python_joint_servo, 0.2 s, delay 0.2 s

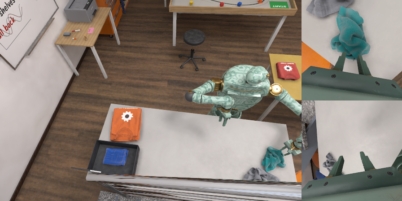R joints 123 47 -82 131 -129 118 109, 442 -171 274, 43 0 -90, -82 -41 -39, 50. L joints 78 57 -54 90 123 -117 9, 555 344 120, 9 -19 -98, -86 -51 2, 34. Torso joints 243. Base. Camera 1206 -483 1766, -50 -18 -85, -19 98 -9
right.servo_j([2.152, 0.828, -1.424, 2.287, -2.244, 2.063, 1.907])
right.gripper.move(0.050)
left.servo_j([1.357, 0.992, -0.950, 1.579, 2.148, -2.035, 0.160])
left.gripper.move(0.034)
torso.move(0.243)
base.move(0.000, 0.000, 0.000)

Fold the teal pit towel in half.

left.servo_j([1.297, 1.018, -0.893, 1.556, 2.208, -2.072, -0.180])
